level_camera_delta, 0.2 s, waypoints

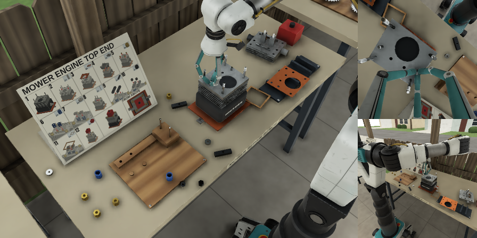R 111 857 843, 0 100 0, -65 0 -76, 4, tips 0 -10 199, 8 3 199, -6 4 199. Base. Camera 1024, 0 79 62, 100 0 0

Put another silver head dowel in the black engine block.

R500504500500500500496t500504499i495497498m505496498 B500500500
